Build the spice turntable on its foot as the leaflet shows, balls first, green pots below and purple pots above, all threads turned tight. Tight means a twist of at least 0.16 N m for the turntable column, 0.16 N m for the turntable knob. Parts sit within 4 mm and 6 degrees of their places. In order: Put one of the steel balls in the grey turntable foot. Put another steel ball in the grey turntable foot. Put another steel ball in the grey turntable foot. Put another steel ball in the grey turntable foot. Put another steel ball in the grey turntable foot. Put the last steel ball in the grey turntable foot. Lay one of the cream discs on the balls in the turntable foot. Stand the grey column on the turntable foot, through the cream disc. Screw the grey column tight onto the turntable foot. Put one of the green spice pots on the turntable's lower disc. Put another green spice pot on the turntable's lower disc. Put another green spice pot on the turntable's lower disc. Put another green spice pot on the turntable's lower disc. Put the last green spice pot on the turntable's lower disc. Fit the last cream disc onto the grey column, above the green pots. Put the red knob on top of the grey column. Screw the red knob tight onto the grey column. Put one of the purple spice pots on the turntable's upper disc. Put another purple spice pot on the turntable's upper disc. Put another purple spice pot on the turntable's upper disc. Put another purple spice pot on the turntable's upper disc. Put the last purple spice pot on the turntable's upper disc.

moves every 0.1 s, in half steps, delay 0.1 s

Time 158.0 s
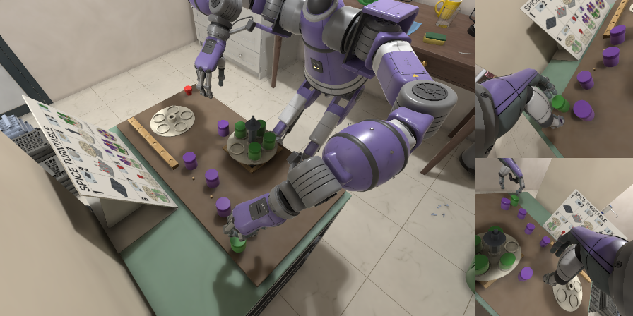C553 R478614406500600500447500416050t515514625i523579626m507579626r490540566e459565496 L503639302500600501599500515051t515486624i524420625m507420625r490460566e589586343

R412500560500490500500e513528586 L476514491
R409500560501492501500
R412500560501494501500
R417500557500494500500 L500500500
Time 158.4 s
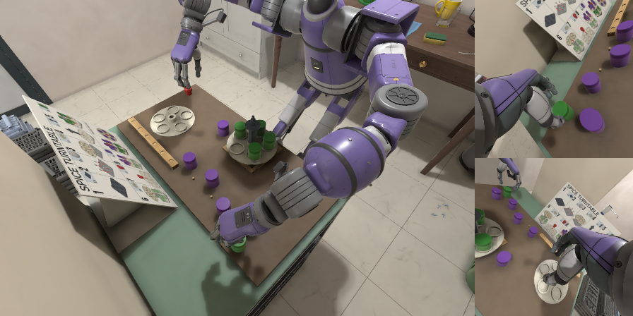C553 R459614419500600500452500412050t515514625i523579626m507579626r490540566e461572516 L497642300500600500599500513051t515486624i524420625m507420625r490460566e580589344

R424500552500494500500
R434502545500494500500
R450500533
R463500525
